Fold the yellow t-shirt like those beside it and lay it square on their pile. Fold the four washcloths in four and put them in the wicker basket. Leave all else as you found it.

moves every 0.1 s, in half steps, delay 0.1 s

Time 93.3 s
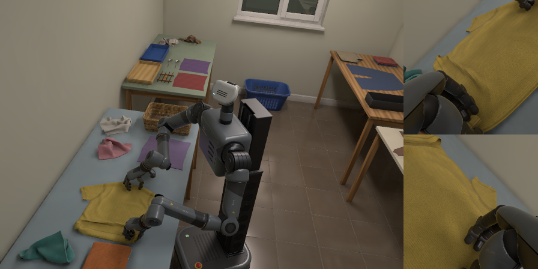C534 R436817572500600500401500488037t517520624i526573625m506573624r485574621e469775666 L450817497500600500595500468016t517470624i525437625m506437625r486439621e555796503

R500504500 Lt500496500i499505500m500506500
R500504500 Lt500495500i499506500m500506500r500505500
Lt500495500i499506500m500506500r501506500
Lt500495500i499506500m500506500r501506500
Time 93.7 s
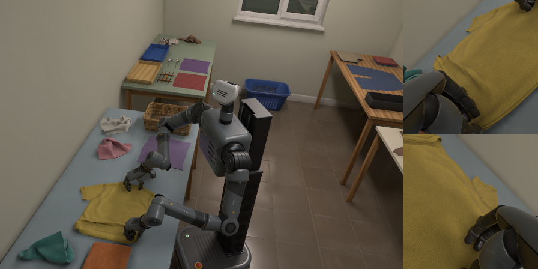C534 R436818572500600500401500488037t517520624i526573625m506573624r485574621e469776666 L450817497500600500595500468004t517464624i524444625m506444625r487446621e555796503

Lt500495500i499506500m500506500r501506500
Lt500495500i499507499m500506500r500505499
Lt500493499m500506499
Rt500500499 Lt501492498i499506498m500504498
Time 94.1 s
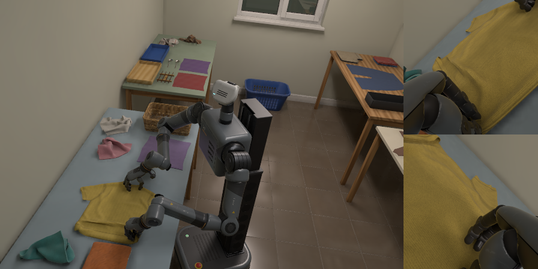C534 R436818572500600500401500488037t517520624i526573625m506573624r485574621e469776666 L450817497500600500595500468000t516464625i524448625m506448627r487452621e555796503

Lt502479493i499512496m500508496
Lt504469486i499518492m500511494
Lt505465484i498520491m500512493
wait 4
Ri500499500 L501494499504500498500
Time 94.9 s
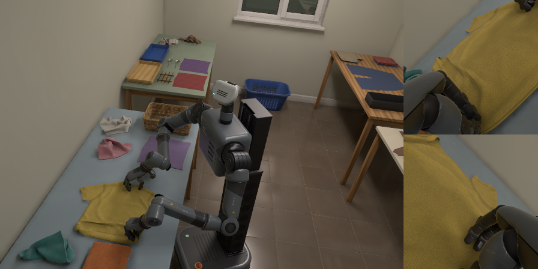C534 R436818572500600500401500488037t517520623i526573625m506573624r485574621e469776666 L450817497500600500595500468000t516462624i524449625m506449626r487452620e555796503

L501488496508500497500
R501500501 L498484493513500495500
L498482490515500495500
R500502503 L501480490518500495500
